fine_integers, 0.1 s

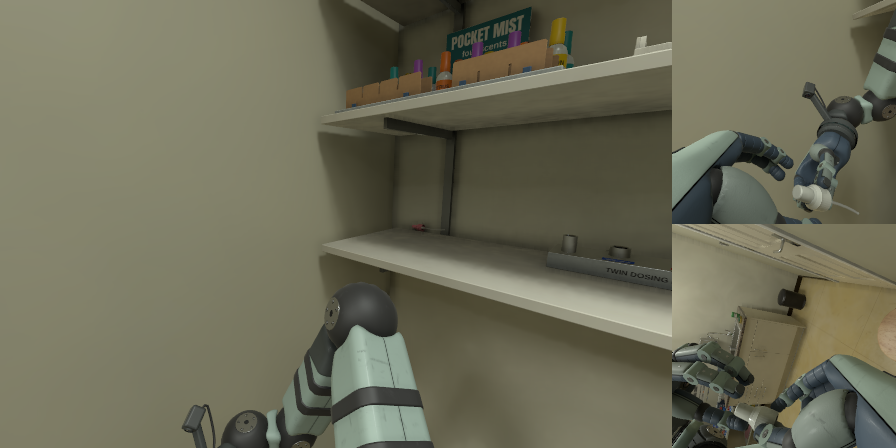R 311 -195 510, -47 82 32, 53 55 -64, 7, tips 14 25 104, 13 51 105, 6 38 52, -8 36 46. L 314 -168 538, -21 -58 -79, -77 59 -23, 48, tips 13 -10 104, 20 -71 106, 5 -69 105, -8 -34 55. Base. Head -70 10. Camera 85 -90 891, 34 -93 -18, -94 -34 0
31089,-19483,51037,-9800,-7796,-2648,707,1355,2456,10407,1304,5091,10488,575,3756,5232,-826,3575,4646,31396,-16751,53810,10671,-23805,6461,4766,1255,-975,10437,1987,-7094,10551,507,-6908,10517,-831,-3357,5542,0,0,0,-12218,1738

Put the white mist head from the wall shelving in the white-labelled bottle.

31104,-19450,51037,-9804,-7796,-2647,0,1504,3886,9981,1518,3753,9993,572,3759,5226,-822,3531,4681,30897,-17483,52829,10566,-23926,6437,3923,1255,-1426,10437,1987,-6642,10551,507,-6406,10517,-831,-3357,5518,-2,-10,-3,-12195,1749
